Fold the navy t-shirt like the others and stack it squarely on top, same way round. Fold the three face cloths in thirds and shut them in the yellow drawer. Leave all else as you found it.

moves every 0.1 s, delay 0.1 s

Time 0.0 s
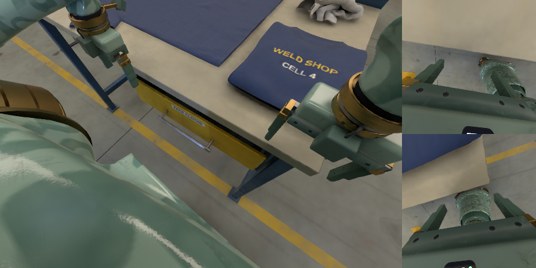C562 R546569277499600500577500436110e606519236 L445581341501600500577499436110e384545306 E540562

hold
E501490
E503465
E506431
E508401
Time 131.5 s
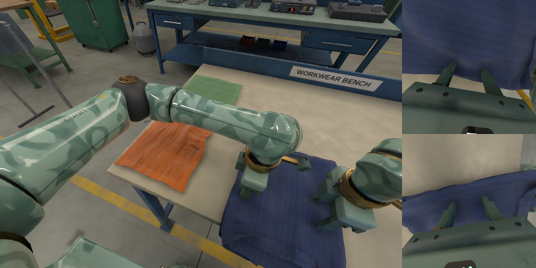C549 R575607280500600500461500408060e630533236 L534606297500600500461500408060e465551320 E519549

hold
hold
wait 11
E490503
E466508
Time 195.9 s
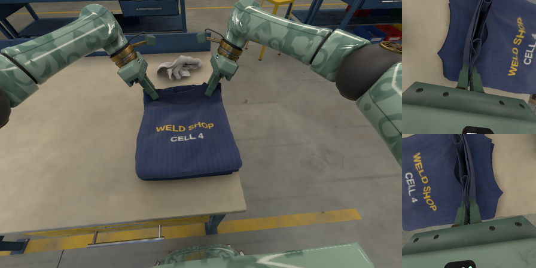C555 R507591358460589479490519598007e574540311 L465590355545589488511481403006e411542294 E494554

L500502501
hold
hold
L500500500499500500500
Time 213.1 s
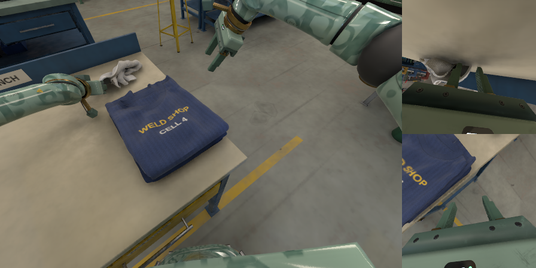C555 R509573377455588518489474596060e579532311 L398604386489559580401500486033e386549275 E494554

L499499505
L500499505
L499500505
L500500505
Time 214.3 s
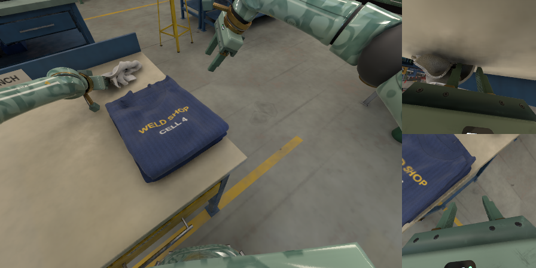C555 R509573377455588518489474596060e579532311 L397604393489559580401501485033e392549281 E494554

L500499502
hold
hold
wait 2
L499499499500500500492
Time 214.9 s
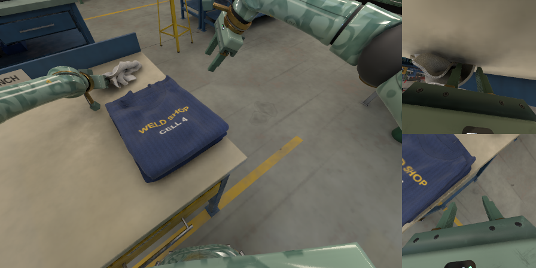C555 R509573377455588518489474596060e579532311 L397604394489559580401501485033e393549282 E494554

L499499499500500500484
hold
L499498500500500501491
hold
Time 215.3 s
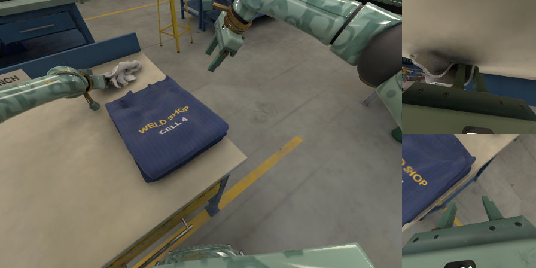C555 R509573377455588518489474596060e579532311 L396604394488559580401500485006e393549282 E494554

L500499499500500500495
L500499499
hold
L499499500
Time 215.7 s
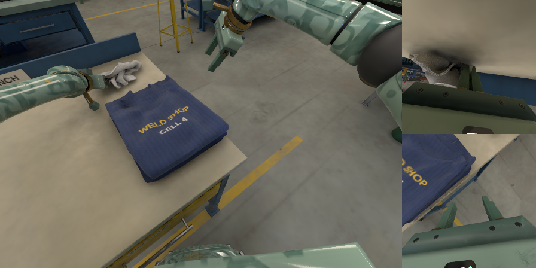C555 R509573377455588518489474596060e579532311 L396604394488559580401500485003e393549282 E494554

hold
hold
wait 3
L498484495
L495469492
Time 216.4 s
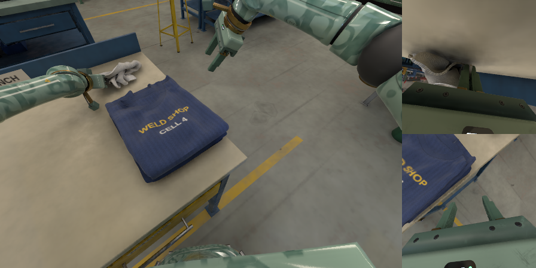C555 R509573377455588518489474596060e579532311 L396604394488559580401500485003e393549282 E494554

L493463490
L493464490
L492467488500499500500
L491469486501498501500
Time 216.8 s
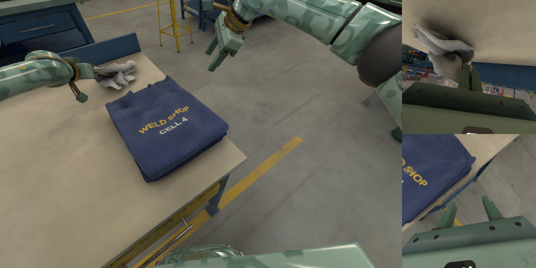C555 R509573377455588518489474596060e579532311 L394590390488559580401500486003e386541277 E494554

L491469485501498501500
L491469484501498500500
L490470484501498500500
L490470484501498500500e489486485
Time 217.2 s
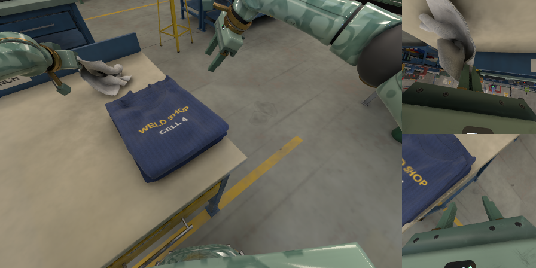C555 R509573377455588518489475596060e579532311 L389575383485557581402500483003e378534268 E494554

L491470484501498500500e490487485
L491470484501498500500e491487485
L490470484501498500500e491489484
L490470483
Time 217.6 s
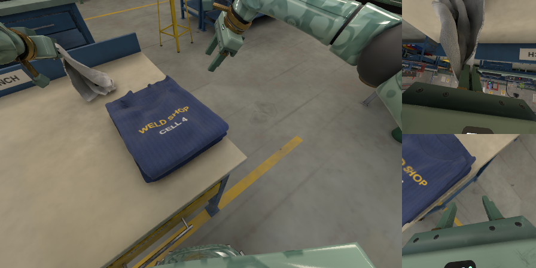C555 R509573377455588518489474596060e579532311 L385562376483556581402500480003e374529261 E494554

L491472481500498500500
L492473477501498500500
L493475475
L492475475501498500500
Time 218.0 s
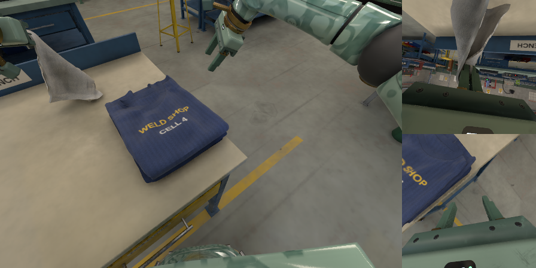C555 R509573377455588518489474596060e579532311 L381550367481555581402500478003e370526252 E494554

L492474476
L493474475
L493475475500499500500
L492475475501498500500
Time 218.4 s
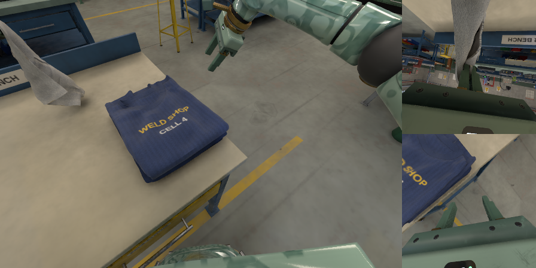C555 R509573377455588518489475596060e579532311 L378539356480554582403500477003e367525243 E494554

L492475476
L493474476500498500500
L493474475500498500500
L493475475
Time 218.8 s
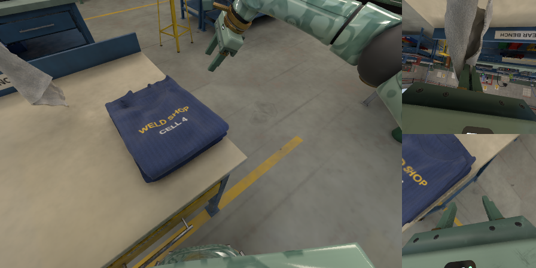C555 R509573377455588518489474596060e579532311 L375528345478553582403500474003e365525235 E494554

L495477474501499500500
L497479473
L498480473501498501500
L498480473
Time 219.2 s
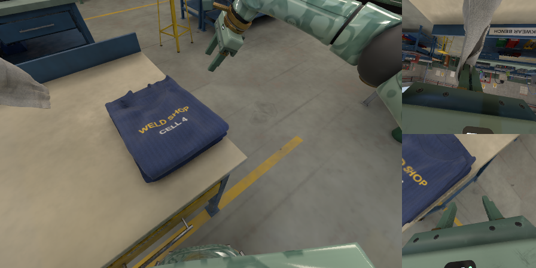C555 R509573377455588518489474596060e579532311 L373519333477552582404500473003e364526229 E494554

L498480473501499500500
L498480472501499500500
L498480473
L498480473501498500500
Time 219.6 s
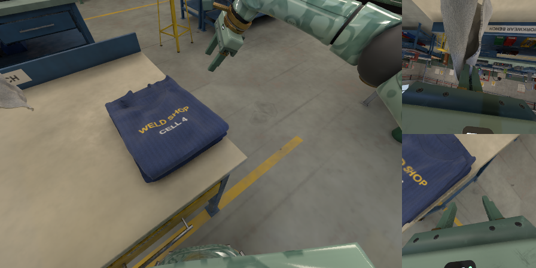C555 R509573377455588518489474596060e579532311 L372510321476551583404500472003e364527223 E494554

L498479473
L498481475
L499488484500499500500
hold
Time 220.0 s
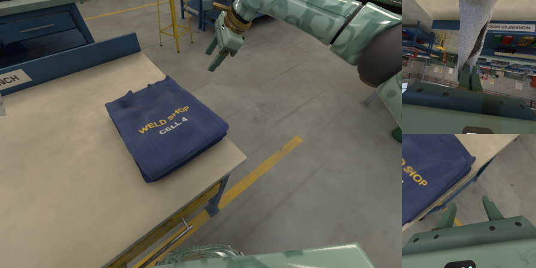C555 R509573377455588518489474596060e579532311 L371502310474550583404500471003e364528221 E494554

L500499500
hold
hold
E501500
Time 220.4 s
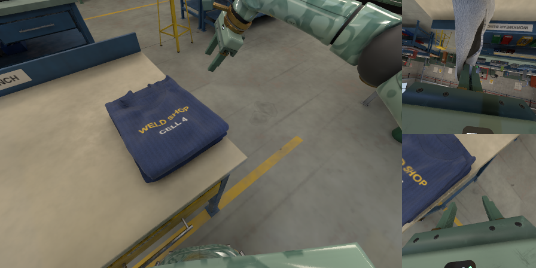C555 R509573377455588518489475596060e579532311 L371502310474550583405500470003e364528221 E494554

E513493
E539478
E573458
E604441
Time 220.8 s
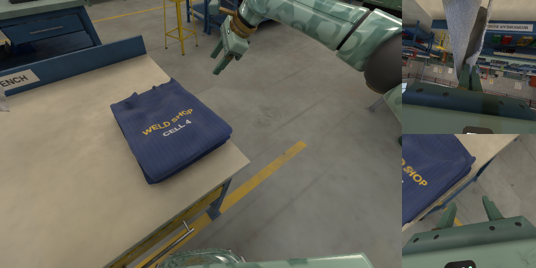C552 R522574375457588522498474597060e586533302 L379503321482550585402500479003e363529233 E499551

E624430
E629427
E619432
E595446
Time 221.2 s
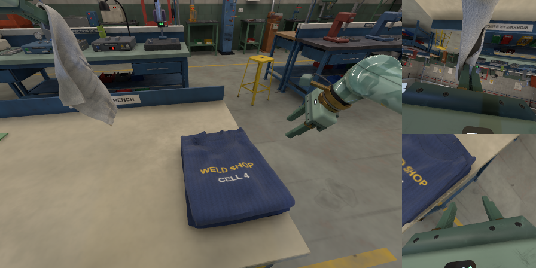C535 R590580342474588540546474585060e610539248 L439509366526550583405500530003e382535297 E529535

E560466
hold
hold
hold
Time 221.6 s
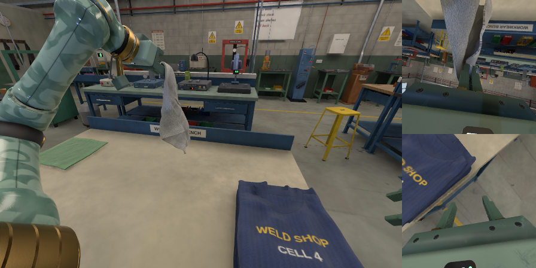C526 R618584313485588546567474570060e612543217 L478513376547550573416500554003e405538325 E544526

hold
hold
hold
hold
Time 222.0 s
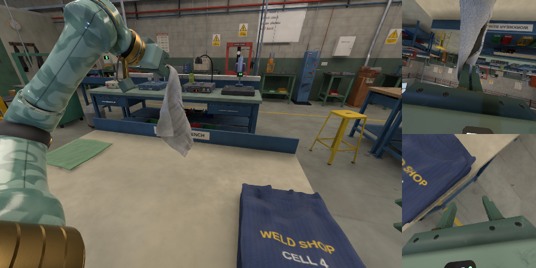C526 R618584313486588546567474570060e612543216 L479513377547550572416500555003e406538326 E545526

hold
hold
hold
hold
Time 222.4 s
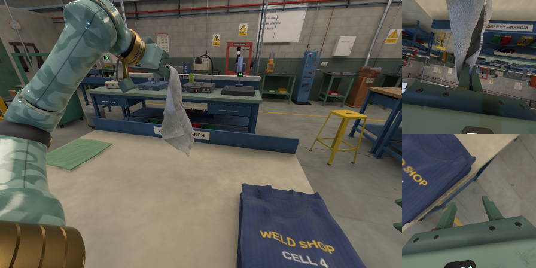C526 R618584313486588546567474570060e611543216 L479513377547550572416500555003e406538326 E545526

hold
hold
hold
hold
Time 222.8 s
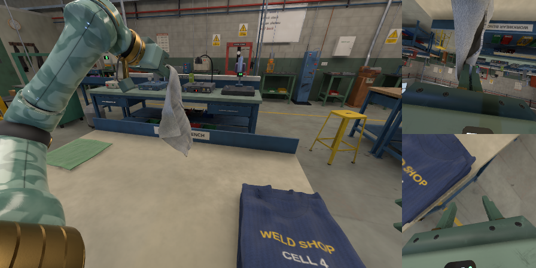C526 R618584313486588546567474570060e611543216 L479513377547550572416500555003e406538326 E545526

hold
hold
hold
hold
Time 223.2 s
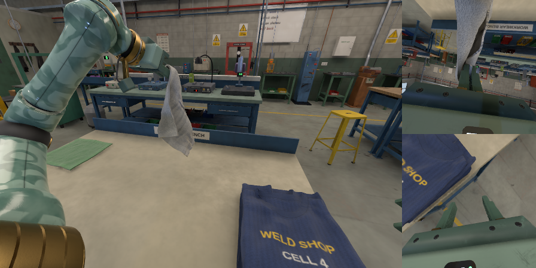C526 R618584313486588546567474570060e611543216 L479513377547550572416500555003e406538326 E545526

hold
hold
hold
hold
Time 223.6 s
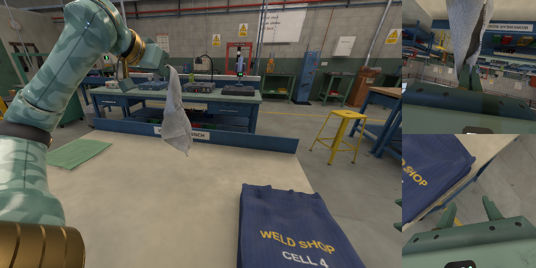C526 R618584313486588546567474570060e611543216 L479513377547550572416500555003e406538326 E545526

hold
hold
hold
hold
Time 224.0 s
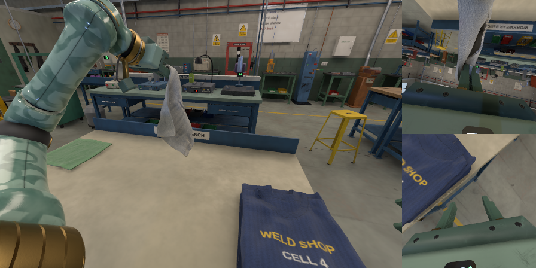C526 R618584313486588546567474570060e611543216 L479513377547550572416500555003e406538326 E545526

hold
hold
hold
hold
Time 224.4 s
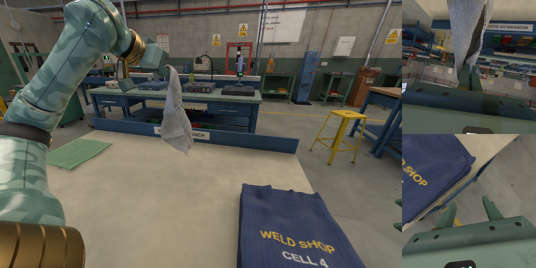C526 R618584313486588546567474570060e611543216 L479513377547550572416500555003e406538326 E545526

hold
hold
hold
hold
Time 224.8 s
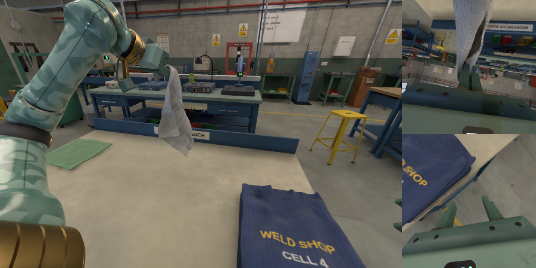C526 R618584313486588546567474570060e611543216 L479513377547550572416500555003e406538326 E545526

hold
hold
hold
hold
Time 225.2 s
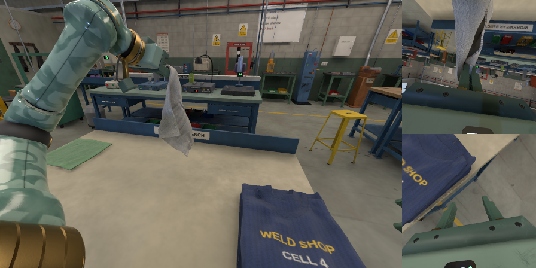C526 R618584313486588546567474570060e611543216 L479513377547550572416500555003e406538326 E545526

hold
hold
hold
hold
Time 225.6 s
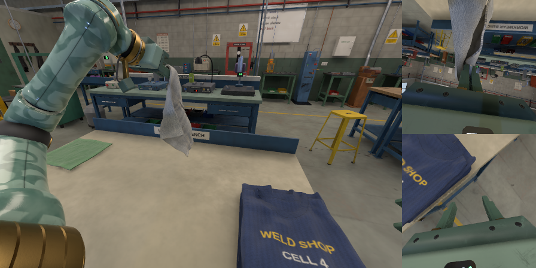C526 R618584313486588546567474570060e611543216 L479513377547550572416500555003e406538326 E545526

hold
hold
hold
hold
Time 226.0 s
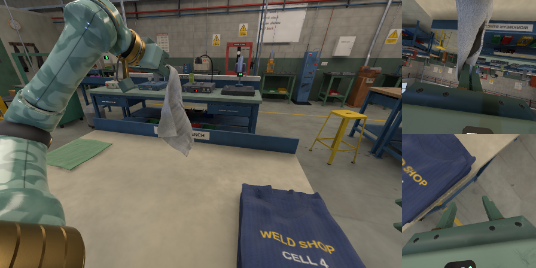C526 R618584313486588546567474570060e611543216 L479513377547550572416500555003e406538326 E545526

hold
hold
hold
hold
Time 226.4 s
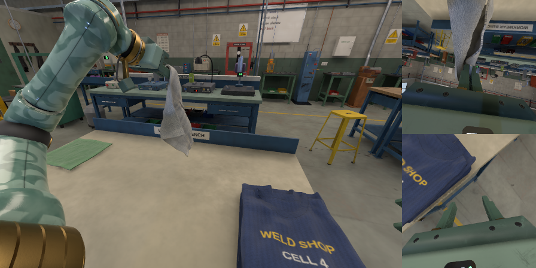C526 R618584313486588546567474570060e611543216 L479513377547550572416500555003e406538326 E545526

hold
hold
R490496493503500507497
R481492486506500513500
